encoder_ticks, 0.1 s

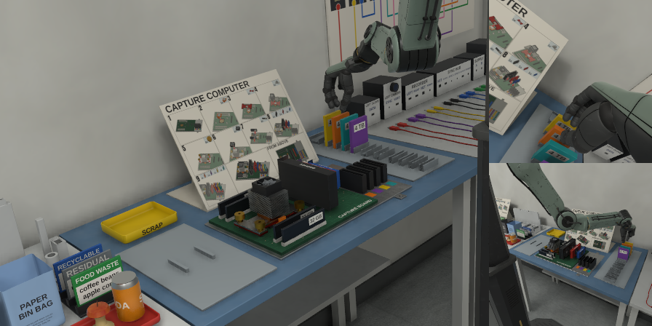R joints 39 25 66 31 -54 -44, 661 -338 947, 16 0 -99, 98 -9 15, 17, tips 19 38 148, 31 74 150, 8 74 150, -13 49 80. Torso joints 828. Base. Camera -603 1010 1493, 74 -57 -36, -64 -76 -11
2496,2331,2794,2397,1428,1546,17,19,38,148,31,74,150,8,74,150,-13,49,80,828,0,0,2048

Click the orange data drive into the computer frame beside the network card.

2511,2373,2709,2449,1441,1452,16,19,38,149,31,74,150,8,74,150,-13,49,79,828,0,0,2048
